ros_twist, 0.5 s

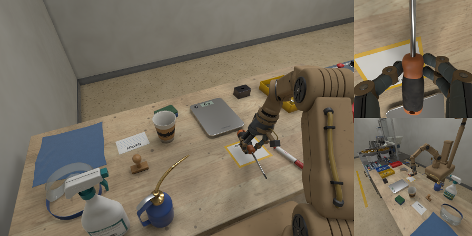R 383 -115 82, 3 22 -98, 15 96 22, 20, tips 0 -17 122, 10 18 123, -10 17 123. Camera 11 242 642, 72 -22 -66, -34 -94 -7

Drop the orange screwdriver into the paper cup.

twist: {linear: {x: 0.059, y: 0.057, z: 0.067}, angular: {x: 0.49, y: 0.19, z: -0.47}}
gripper: {position: 0.005}
thumb: {thumb_x: 0.000, thumb_y: 0.000, thumb_z: 0.000}
index: {index_x: 0.000, index_y: 0.000, index_z: 0.000}
middle: {middle_x: 0.000, middle_y: 0.000, middle_z: 0.000}
